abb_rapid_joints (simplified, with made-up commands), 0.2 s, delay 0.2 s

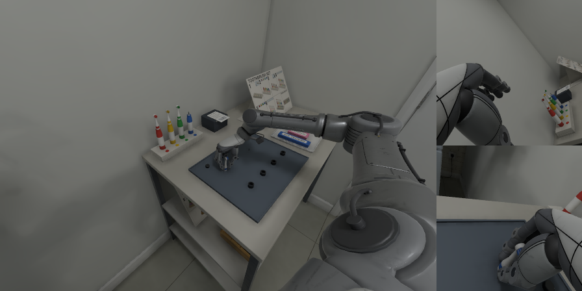R joints 42 78 -48 101 118 -54 -43, 577 -366 30, -10 14 -98, 46 89 8, 8, tips 16 37 135, 26 62 136, 7 61 136, -11 43 71. L joints 41 31 23 133 79 -93 3, 561 225 369, 42 -51 -75, -44 61 -66, 104, tips 9 10 133, 25 -112 135, 6 -113 135, -11 -113 131. Torso joints 687. Base. Head -32 37. Camera 129 -47 559, 67 -42 -61, -53 -85 0
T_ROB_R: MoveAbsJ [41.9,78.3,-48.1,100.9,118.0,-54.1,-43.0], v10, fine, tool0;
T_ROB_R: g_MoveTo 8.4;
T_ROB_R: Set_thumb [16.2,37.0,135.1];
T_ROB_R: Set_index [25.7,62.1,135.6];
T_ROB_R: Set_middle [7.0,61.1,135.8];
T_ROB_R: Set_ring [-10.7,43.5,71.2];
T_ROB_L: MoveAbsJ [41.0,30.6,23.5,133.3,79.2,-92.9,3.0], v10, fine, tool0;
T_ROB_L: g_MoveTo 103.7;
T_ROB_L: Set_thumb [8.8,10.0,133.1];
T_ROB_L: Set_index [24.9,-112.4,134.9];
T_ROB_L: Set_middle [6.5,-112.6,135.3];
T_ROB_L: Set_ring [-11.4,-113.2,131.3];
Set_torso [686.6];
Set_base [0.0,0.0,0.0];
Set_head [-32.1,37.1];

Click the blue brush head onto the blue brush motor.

T_ROB_R: MoveAbsJ [44.1,79.8,-48.6,101.6,119.7,-55.0,-42.0], v80, fine, tool0;
T_ROB_R: g_MoveTo 0.0;
T_ROB_R: Set_thumb [19.3,61.1,127.2];
T_ROB_R: Set_index [23.9,52.8,132.5];
T_ROB_R: Set_middle [5.9,49.6,130.9];
T_ROB_R: Set_ring [-10.7,43.5,68.2];
T_ROB_L: MoveAbsJ [41.1,30.6,23.5,133.2,79.3,-92.9,3.1], v10, fine, tool0;
T_ROB_L: Set_thumb [8.8,9.9,133.1];
T_ROB_L: Set_index [24.9,-112.5,134.8];
Set_torso [685.8];
Set_head [-32.0,37.1];
